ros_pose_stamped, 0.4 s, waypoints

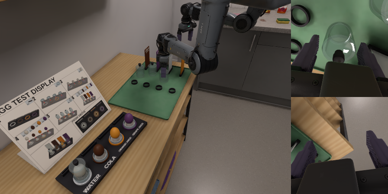R 523 -148 152, 0 0 -100, 0 -100 0, 94. L 394 147 70, -1 0 -100, 71 -70 -1, 72. Base. Camera -367 797 680, 65 -43 -63, -58 -81 -4
right_pose: {position: {x: 0.5227, y: -0.1475, z: 0.1524}, orientation: {x: 1.000, y: 0.000, z: 0.000, w: 0.000}}
right_gripper: {position: 0.0940}
left_pose: {position: {x: 0.3935, y: 0.1469, z: 0.0695}, orientation: {x: -0.923, y: -0.385, z: 0.002, w: 0.002}}
left_gripper: {position: 0.0723}
base: {forward: 0.0000, left: 0.0000, turn_left: 0.000}

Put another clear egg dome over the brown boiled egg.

right_pose: {position: {x: 0.5228, y: -0.1478, z: 0.1525}, orientation: {x: 1.000, y: 0.000, z: 0.000, w: 0.000}}
left_pose: {position: {x: 0.3934, y: 0.1472, z: 0.0668}, orientation: {x: -0.923, y: -0.385, z: -0.001, w: 0.001}}
left_gripper: {position: 0.0503}
base: {forward: -0.0002, left: 0.0001, turn_left: 0.000}
